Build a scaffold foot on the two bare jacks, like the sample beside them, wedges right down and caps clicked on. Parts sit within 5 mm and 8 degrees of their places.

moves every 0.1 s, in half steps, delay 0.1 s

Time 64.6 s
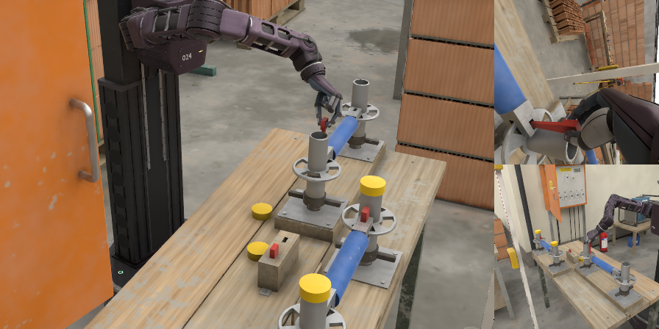C529 R549692647480584450593500464008t513528605i520549605m505549606r491535547l482535543e475629660

R500508502
hold
R500500502
hold
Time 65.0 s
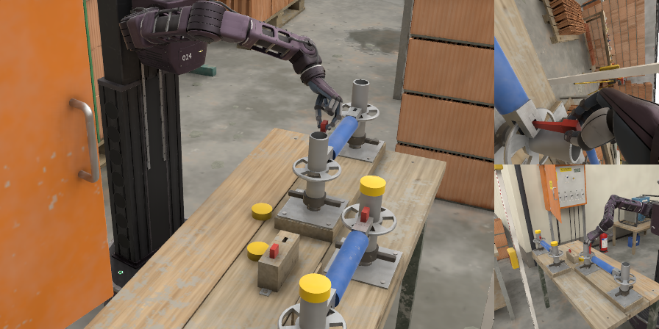C529 R549693647480584450593500464008t513528605i520549605m505549606r491535547l482535543e475631660

R499498504
R499498504
R499508504
R499522504
R499542504
R502554502
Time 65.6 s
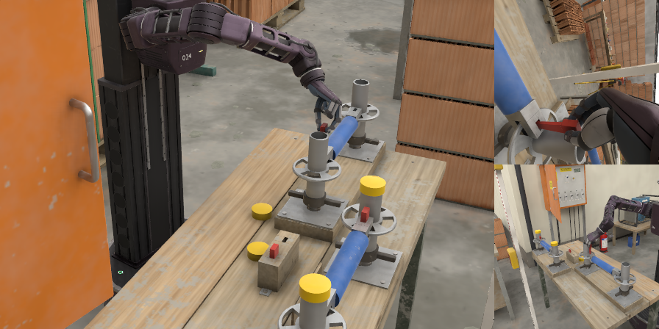C529 R549696647480584450593500464008t513528605i520549605m505549606r491535547l482535543e475632660

R502554502
R499546504
R499534504
R499524504e503528494
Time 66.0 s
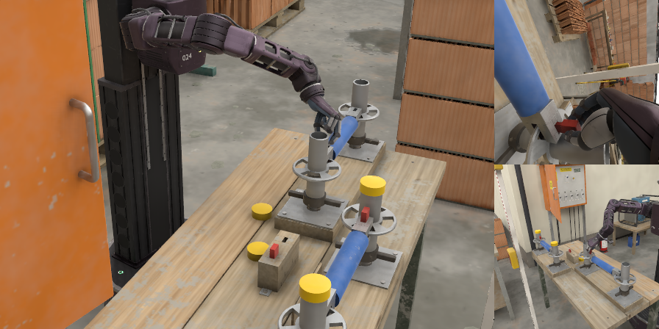C529 R550707647480584450593501464008t513528605i520549605m505549606r491535547l482535543e478638660

R500512502
hold
hold
hold
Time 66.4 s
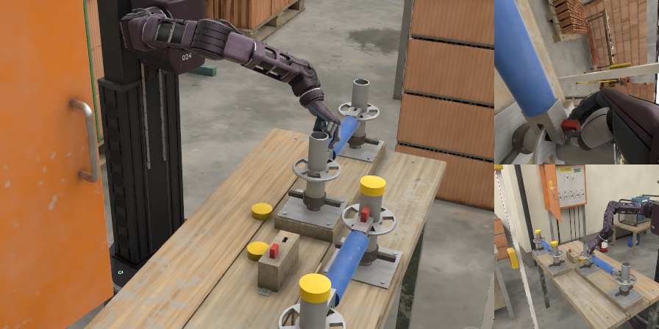C529 R550709647480584450593500464008t513528605i520549605m505549606r491535547l482535543e478642659

Rt500507498i499497499m500497499
Rt501500500i500500501m500499500
R499496504t500498500i500502500m500502500
Rt500496500i500504500m500504500
R500496502t500490499i500511499m500512499r500500501l500500501
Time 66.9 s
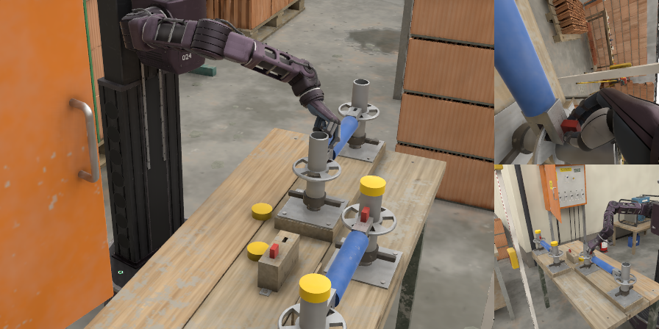C529 R550709647480584450593500464012t513526605i520551606m505550606r491535547l482535543e478642659

R500494502t500489500i500511500m500512500r500499505l501498504
R500482502t500493500m500509500r500499504l500499503
R499468504l501498504
R499444504m500501500r500500502l500499503
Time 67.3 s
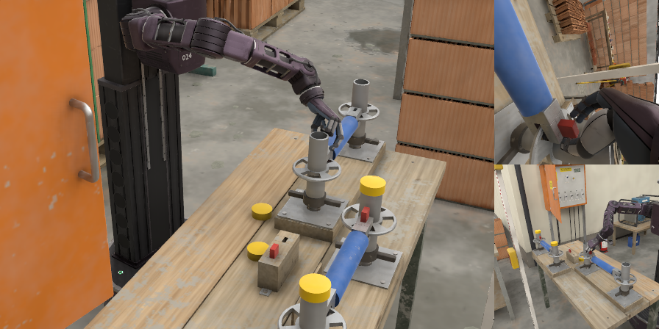C529 R550707647480584450593500464033t513516605i520562605m505562606r491534551l482534546e477641659

R499422504l501499503
R500406502r500500502
R500406502r500500502e484448507
R500424502l500500501
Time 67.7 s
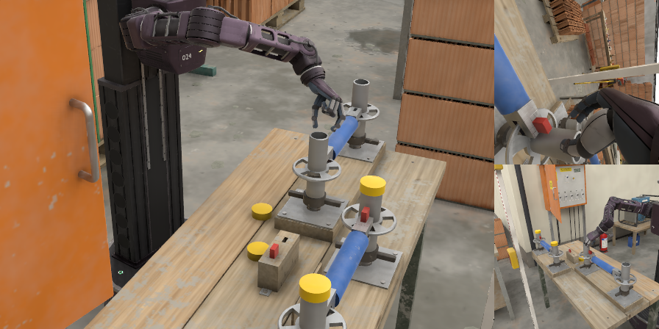C529 R550691647481584450593500464034t513516605i520562606m505563606r491534553l482533549e475634658

R499448504r500500502
R499474504
hold
hold
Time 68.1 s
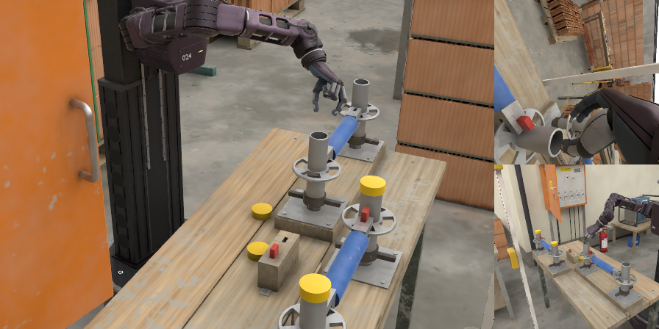C529 R549682647480584450593500464034t513516605i520562606m505563606r491534555l482533550e473627660

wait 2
B501500500
B507497500
B520492500
B534487500
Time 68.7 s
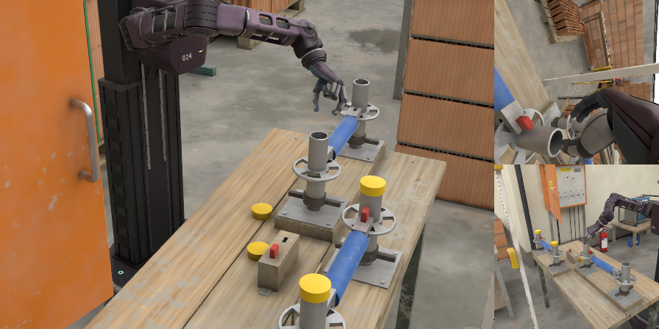C529 R550682647480584450593500464034t513516605i520562606m505563606r491534556l482533550e473627659

B546482500
B553479500
B555478500
B553479499
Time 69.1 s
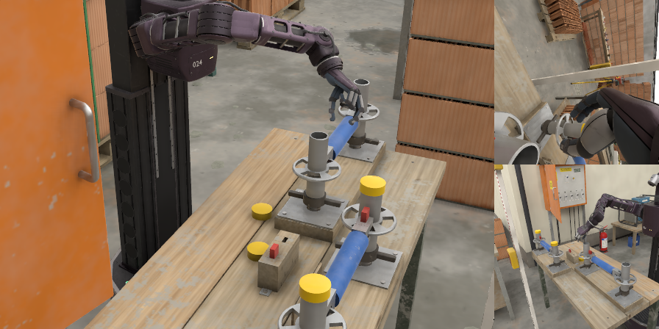C529 R560683630480584450593500464034t513516605i520562606m505563606r491534556l482533550e483628643

B546482499
B537486500
B524491500
B511496500
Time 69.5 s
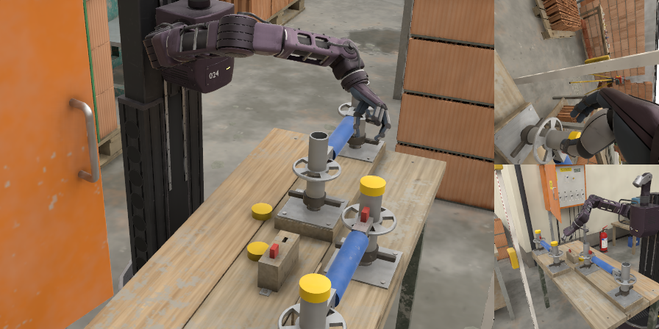C529 R572683611480584450593501464034t513516605i520562606m505563606r491534556l482533550e495627624

hold
hold
hold
hold
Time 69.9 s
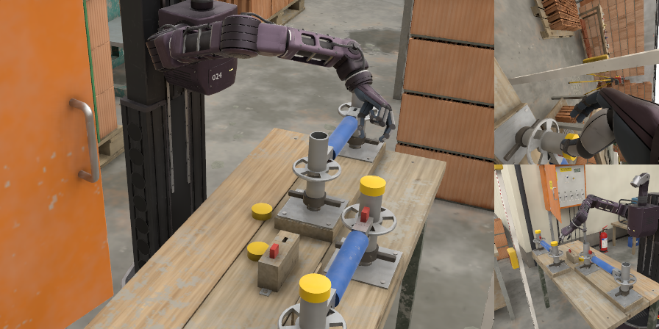C529 R572682610480584450593500464034t513516605i520562606m505563606r491534556l482533550e496627622

hold
hold
hold
R488504498504500499500
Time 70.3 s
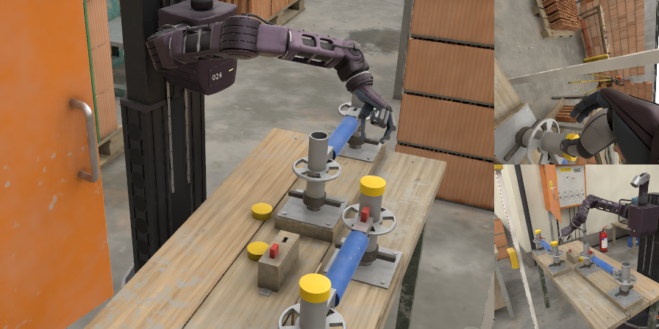C529 R573683609480584450593501464034t513516605i520562606m505563606r491534556l482533550e496628622

R478512488509500496500
R458522474518500491500
R444530463525502488500
R428538452531502487500
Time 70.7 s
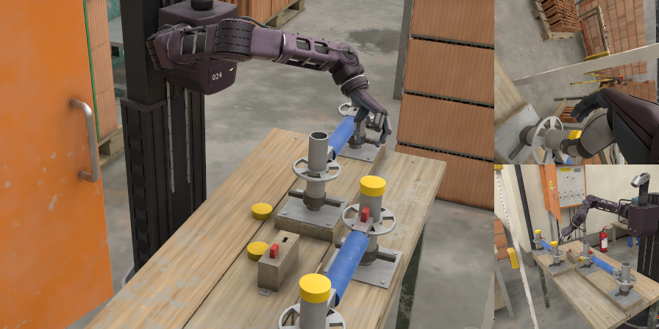C529 R569685606483588455593500464034t513516605i520562606m505563606r491534556l482533550e491629617

R420544449535502486500e395532440
R416548446537502485500e388538447
R416546446537502485500e388542457
R418546446535502484500e390546467
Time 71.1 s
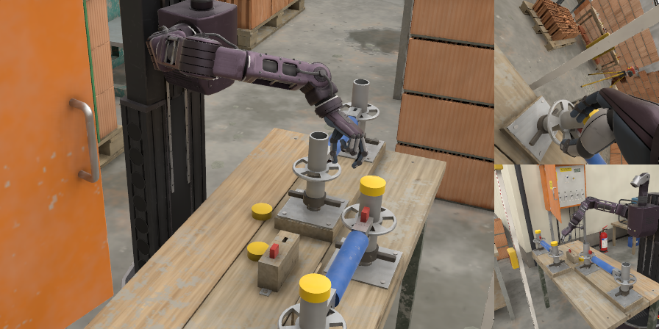C529 R554694596491597477593500463034t513516605i520562606m505563606r491534556l482533550e472635605

R418548448535500484500e397550477
R418548446535500484500e403550486
R416548446537502485500e412546494
R417548444537502485500
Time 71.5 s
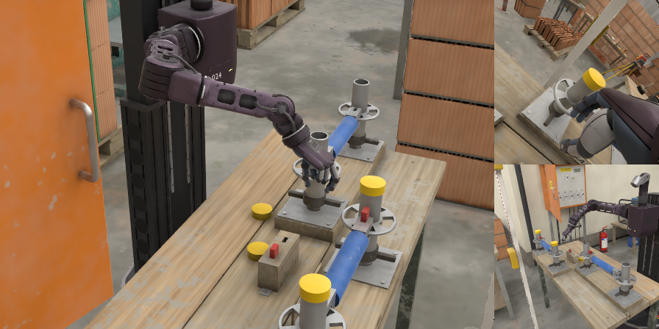C529 R539704586501600502593500462034t513516605i520562606m505563606r491534556l482533550e451645599

R418548446535502484500
R420552447535502484500
R428552452535502484500
R449558468531500485500
